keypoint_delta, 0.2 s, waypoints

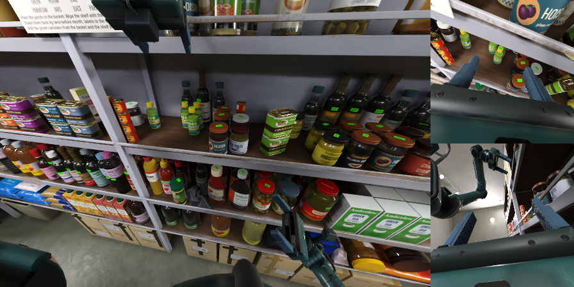R 172 391 215, -62 -75 23, 34 1 94, 100. L -103 5 360, 0 55 83, 100 0 1, 79. Base. Head 10 35. Camera 1438, 0 57 82, 100 0 0

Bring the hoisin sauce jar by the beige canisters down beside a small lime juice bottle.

R500500499499500502502499501 L507440496506500501494501501 B500500500 E498502
